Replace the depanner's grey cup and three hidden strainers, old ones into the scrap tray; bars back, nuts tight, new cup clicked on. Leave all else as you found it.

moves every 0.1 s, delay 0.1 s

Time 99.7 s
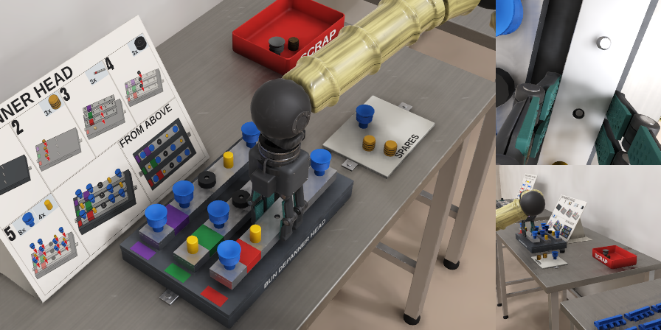C544 R517740457500600500581500442044e609672535

R501506499
R500508500
R500507500
R500504499
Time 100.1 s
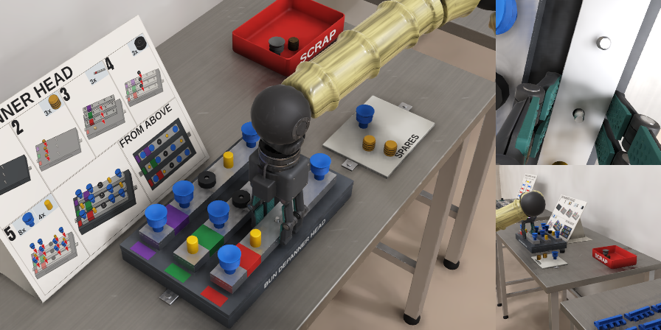C544 R517743457500600500581500442044e609673535

hold
hold
hold
R500500500500500500510
hold
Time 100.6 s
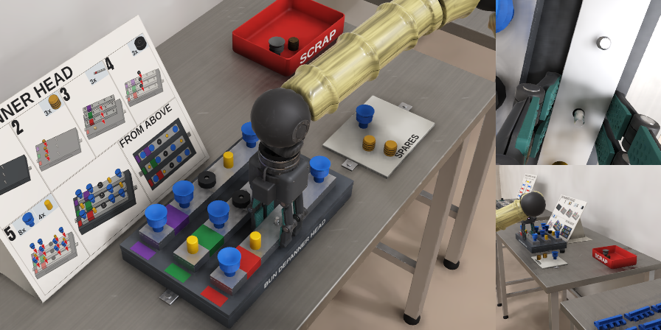C544 R517744457500600500581500442044e609673535

hold
hold
R501493499
R501481499e503495499
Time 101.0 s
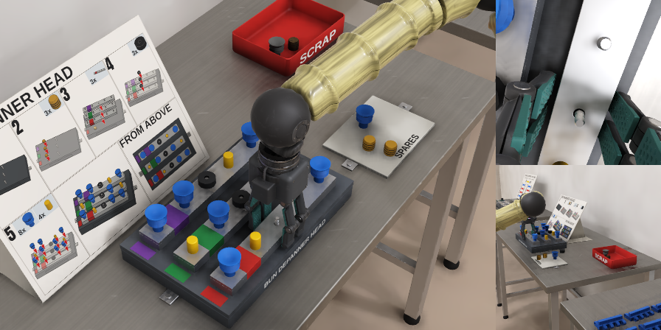C544 R518743457500600500581500442054e609673535

R501466502500499500492e506492498
R501454507500496500500e511488498
R503459521500488500500e517496504
R506477541500477500500e525512514
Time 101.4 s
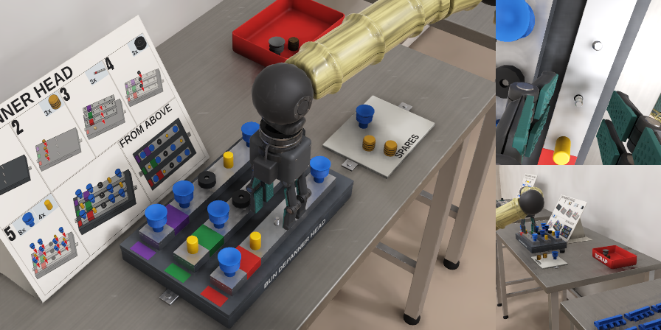C544 R518726461500600500586500449046e614670536

R509494556500470499500e531524520
R510500561500467500500e532528520
R510501560501467500500e531527518
R510501559501467500500e529524515
